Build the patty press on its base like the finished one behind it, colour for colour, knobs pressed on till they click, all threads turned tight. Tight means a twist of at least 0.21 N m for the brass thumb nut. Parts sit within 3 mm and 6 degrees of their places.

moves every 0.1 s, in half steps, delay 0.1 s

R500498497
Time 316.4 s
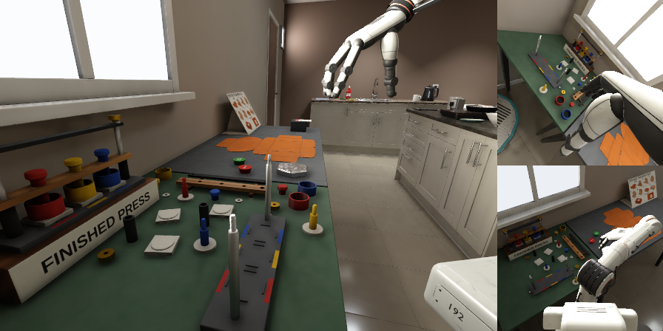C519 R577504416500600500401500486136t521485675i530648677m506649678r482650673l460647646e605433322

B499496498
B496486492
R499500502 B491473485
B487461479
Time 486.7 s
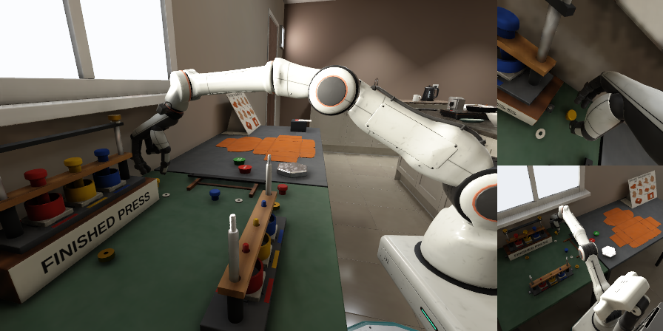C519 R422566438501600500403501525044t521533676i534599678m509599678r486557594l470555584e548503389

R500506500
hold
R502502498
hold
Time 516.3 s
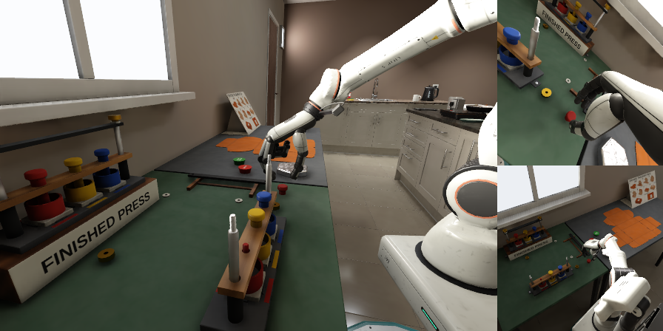C519 R527565425500600500400500508044t522534676i534599678m509599678r486557593l470556584e620460354

R500506498
R500504498
R502502500
hold
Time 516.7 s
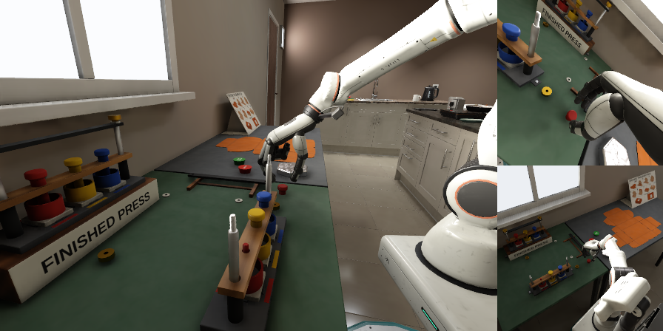C519 R527567425500600501400500508044t522534676i534599678m509599678r486557593l470556584e619460354

hold
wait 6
R500504500
R500508500
R500516500
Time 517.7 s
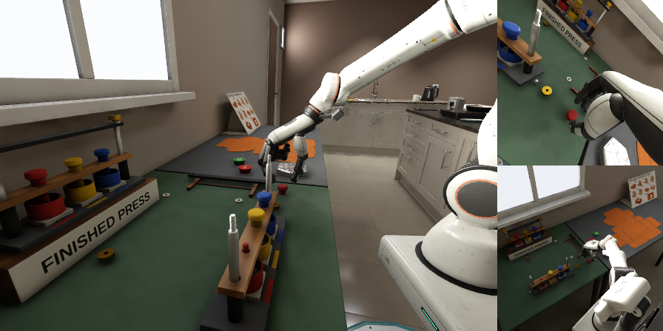C519 R527568426500600501400500508044t522534676i534599678m509599678r486557593l470556584e619460355

R500522498500502500500
R500526498
R500522500
R500516500
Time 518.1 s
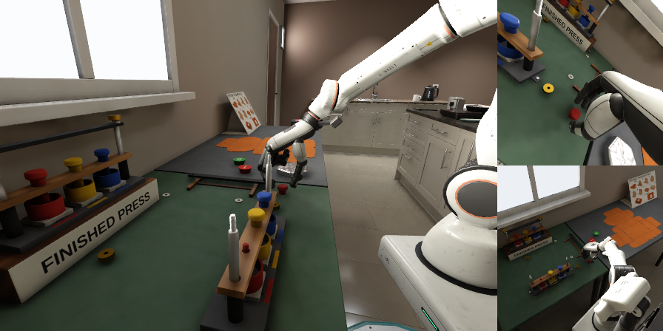C519 R527573425500600501400500508044t522534676i534599678m509599678r486557593l470556584e618460356

R500510500
hold
R502502500
hold
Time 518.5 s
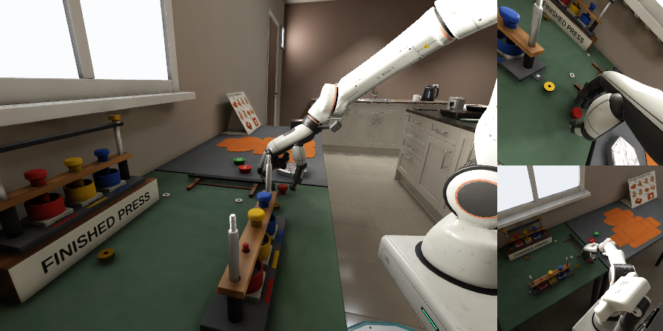C519 R527575426500600501400500508044t522534676i534599678m509599678r486557593l470556584e617460358

Rt500504500i500495500m500496500
hold
Ri500494500m500496500
Rt500503500i500494500m500496500
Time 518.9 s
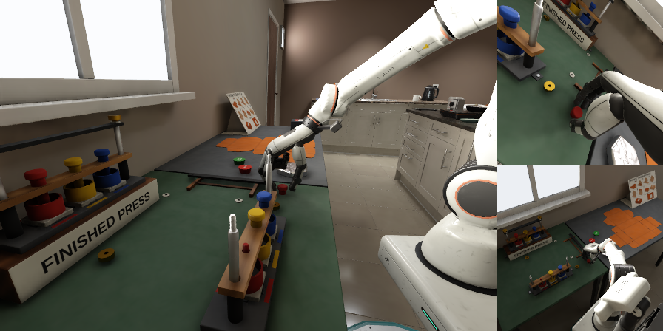C519 R527576426500600501400500508038t522537676i534596678m509596678r486557593l470556584e617460358

Rt500503500i500494500m500496500
Ri500494500m500496500
Rt500503500i500494500m500496500
Rt500503500i500494500m500496500
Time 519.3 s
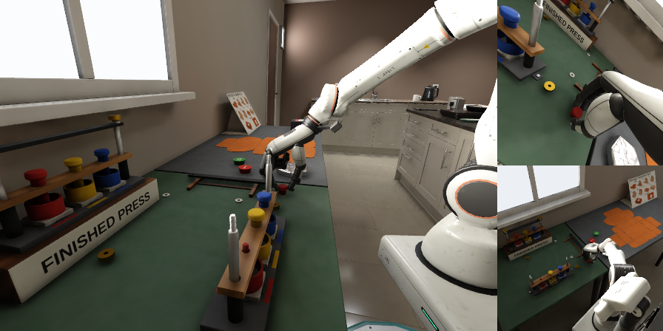C519 R527575426500600501400500508029t522540676i534589678m508591678r486557593l470556584e617460358

Rt500499500i500499499m500496500
Rm500496500
Ri499501499m500496500
Rm500496500
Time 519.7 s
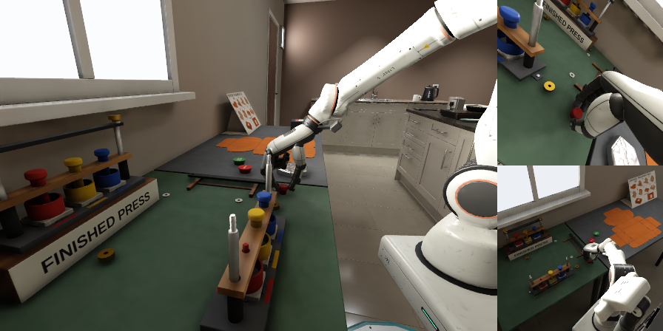C519 R527575426500600501400500508026t521539677i534587678m508586678r486557593l470556584e617460358

Rt500501500i500501500m501500500
Rt500510498i500497499m500497498r500500499l500500499
Rt501516496i499494498m500495497r500500496l501500496
hold
